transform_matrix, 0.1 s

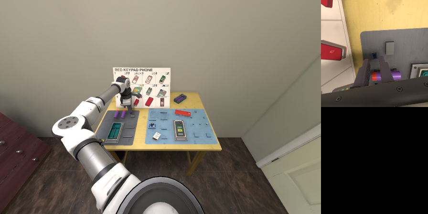R 813 222 35, 0 1 -100, -99 -17 0, 21. Base. Head 0 43. Camera 253 0 587, 73 0 -68, 0 -100 0
matrix: 0.171 -0.985 -0.003 0.813 -0.985 -0.171 0.006 0.222 -0.007 0.002 -1.000 0.035; gripper: 0.021
base: 0.000 0.000 0.000
head: 0.000 0.751

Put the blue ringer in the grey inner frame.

matrix: 0.162 -0.987 0.006 0.813 -0.987 -0.162 0.006 0.220 -0.005 -0.006 -1.000 0.031
